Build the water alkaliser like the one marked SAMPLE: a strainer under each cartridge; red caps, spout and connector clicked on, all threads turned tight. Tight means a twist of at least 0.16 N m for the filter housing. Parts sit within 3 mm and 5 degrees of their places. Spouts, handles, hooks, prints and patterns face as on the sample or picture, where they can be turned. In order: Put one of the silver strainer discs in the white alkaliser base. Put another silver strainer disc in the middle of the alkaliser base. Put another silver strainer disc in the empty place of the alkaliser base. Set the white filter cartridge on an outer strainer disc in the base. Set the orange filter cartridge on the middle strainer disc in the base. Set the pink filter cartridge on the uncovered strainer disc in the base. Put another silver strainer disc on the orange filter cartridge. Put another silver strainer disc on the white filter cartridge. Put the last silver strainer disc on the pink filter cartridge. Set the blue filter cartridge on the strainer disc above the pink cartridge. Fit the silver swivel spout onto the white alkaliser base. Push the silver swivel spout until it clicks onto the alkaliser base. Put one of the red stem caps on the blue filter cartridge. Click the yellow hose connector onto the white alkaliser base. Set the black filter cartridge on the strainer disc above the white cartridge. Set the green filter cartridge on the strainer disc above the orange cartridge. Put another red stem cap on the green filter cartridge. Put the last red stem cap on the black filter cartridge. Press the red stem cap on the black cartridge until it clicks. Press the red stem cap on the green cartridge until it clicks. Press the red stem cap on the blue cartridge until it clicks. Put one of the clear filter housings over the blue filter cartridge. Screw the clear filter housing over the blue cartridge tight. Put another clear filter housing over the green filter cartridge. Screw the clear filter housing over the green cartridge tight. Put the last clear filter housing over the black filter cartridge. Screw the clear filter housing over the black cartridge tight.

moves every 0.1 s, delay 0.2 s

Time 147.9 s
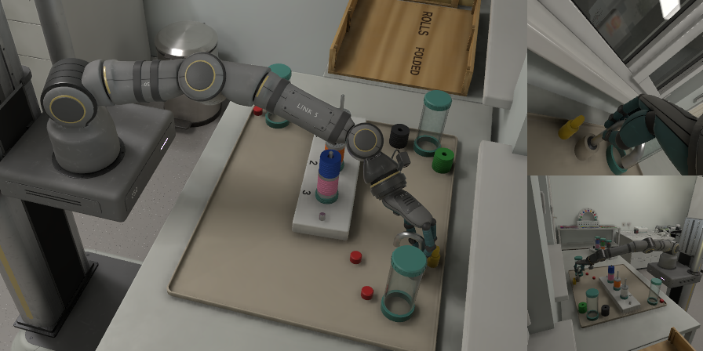C544 R572721432519594472554466423004t513530604i520545605m505549605e474673492

R499466500
R496455502
R486449509t500512496m500493497
R476450516t501514495i499494498m500492497
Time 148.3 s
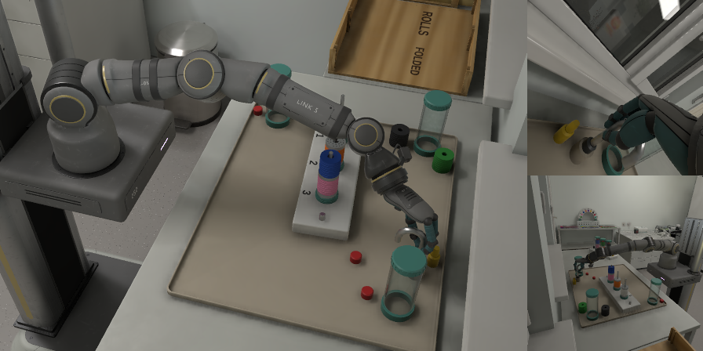C544 R572716432519594472554466423004t513530604i520545605m505549605e474670491

R462461525t501515494
R453474530
R447488534t501516494m499491496
R445498535
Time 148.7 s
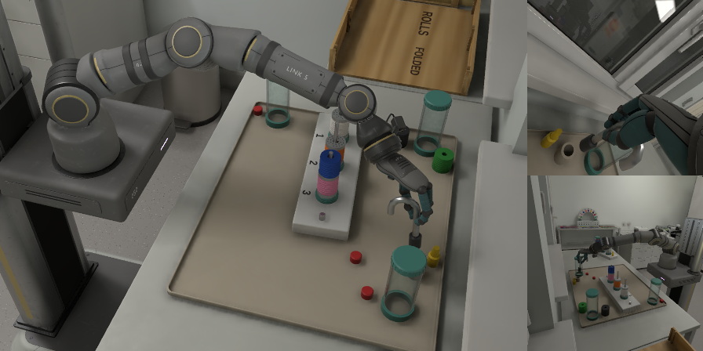C544 R564699437520594472554466423003t513530604i520544605m506548605e466651503

R445506535
R446512534
R449517532
R454520528
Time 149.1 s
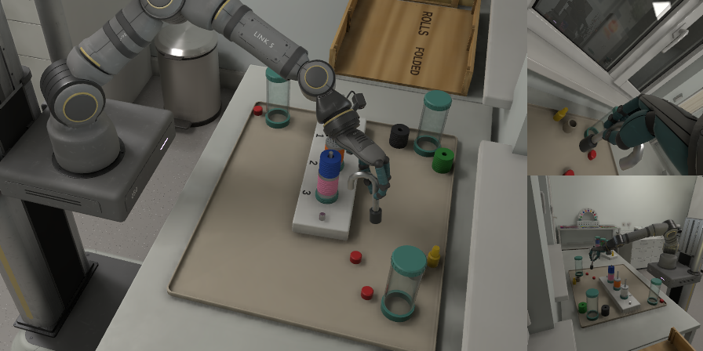C544 R548698447520594472554466423003t513530604i521544605m506548605e456642515

R465521521
R475519514
R487513508
hold
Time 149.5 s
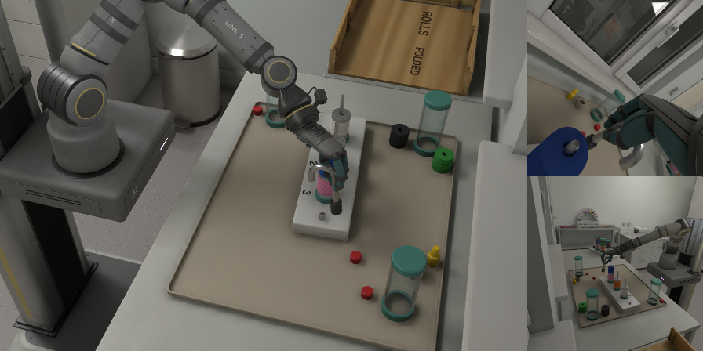C544 R531705457520594472554466423003t513530604i521544605m506548605e445640529

hold
hold
hold
R501500499501500503500
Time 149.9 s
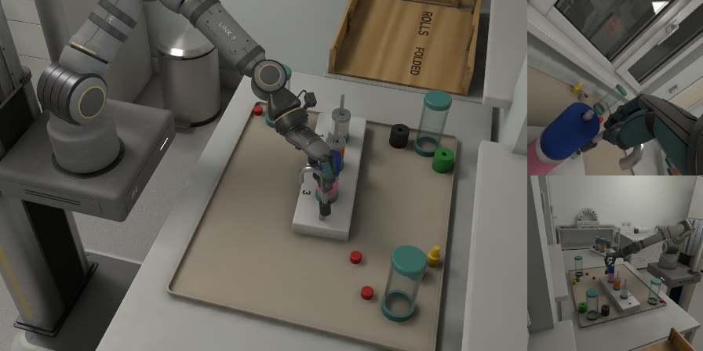C544 R529708459519594472554466423003t513530604i521544605m506548605e444641531

R502501500502500506500
R503501501502500508500
R503500501502500508500
R502500501502500506500
hold
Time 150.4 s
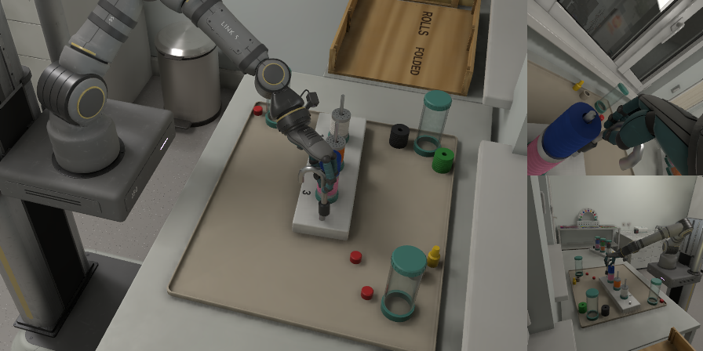C544 R530708459513595473555470422003t513530604i521544605m506548605e445639527

hold
hold
R500500499500499500500
R501501499501496502500
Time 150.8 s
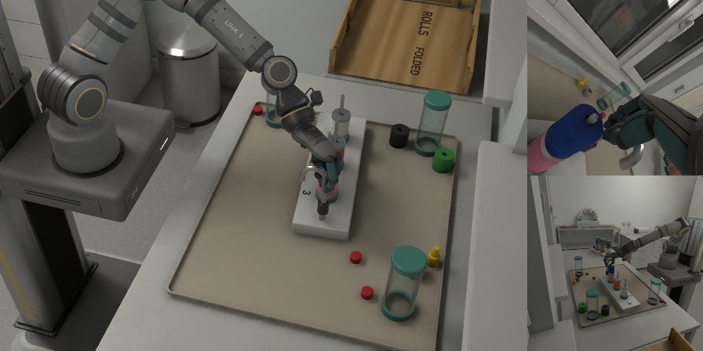C544 R530708459509596475556474422003t513530604i521544605m506548605e446638525

R501503498501493504500
R501505498501493504500
R500505498
R500506500m499490495
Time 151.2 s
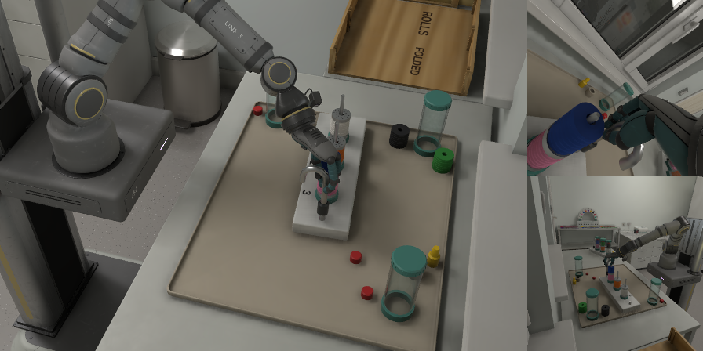C544 R530709459508597476561476424003t513530604i521544605m506548605e446637524

R500506500
R500506499
R500506499
R500506499
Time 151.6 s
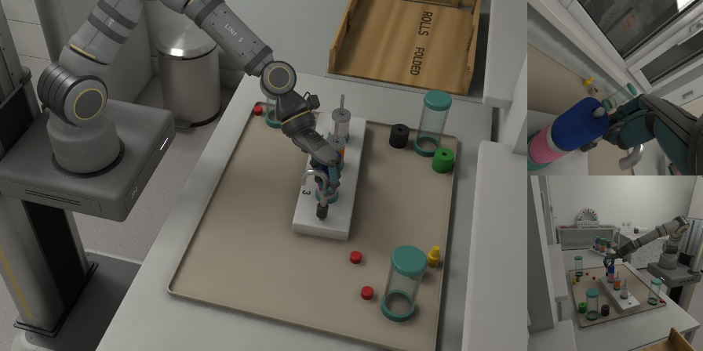C544 R530711459508597476563477426003t514530604i521544605m506548605e446637523

R500506500
hold
hold
hold
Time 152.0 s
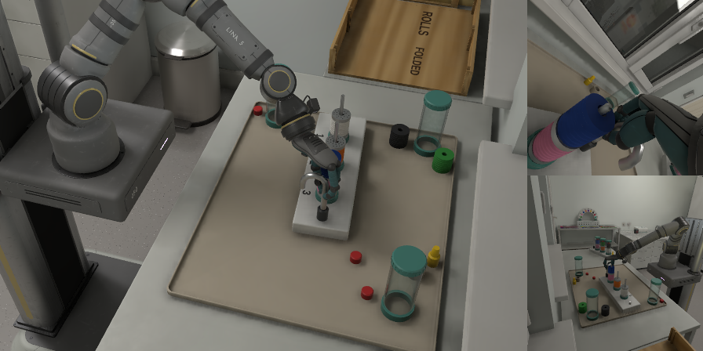C544 R530713459508597476563477426003t514530604i521544605m506548605e447638523

hold
R498500499500500498500
R496500499499500495500
R495501500499500493500
R495500501498500493500t500511496i499496498m499492496
Rt500504499i499499500m500497499
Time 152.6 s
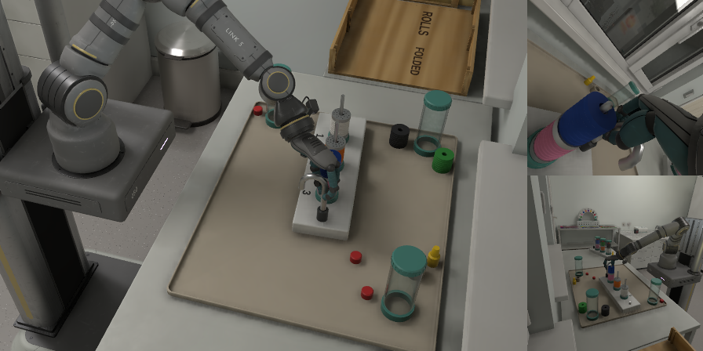C544 R530713459510596476562475426003t514530604i521544605m506548605e447639526

Rt500499500i500501500m500501500
R500500499500500499500t500499500i500502500m500502500
Rt500499500i500502500m500502500
Rt500498500i500503500m500502500
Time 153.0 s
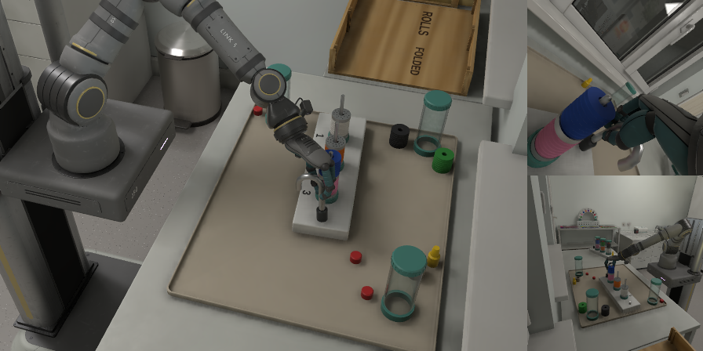C544 R529713460515595474561470426006t514529604i520545605m505549605e446640528

Rt500494500i501508500m500505500
Rt500489500i500515500m500511500
hold
Rt499493500
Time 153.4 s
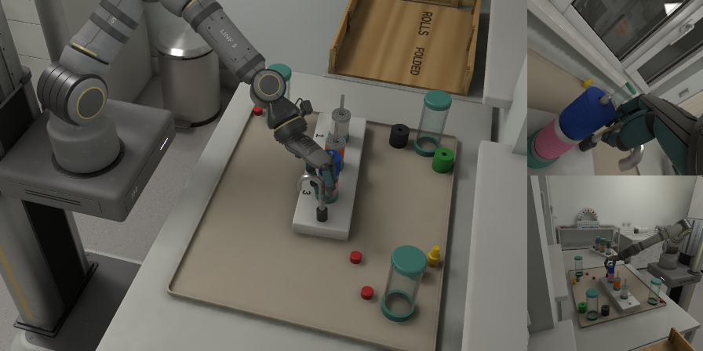C544 R529713460516595474561470426011t513527604i521548605m505552605e446640528

Ri499504500
hold
hold
hold
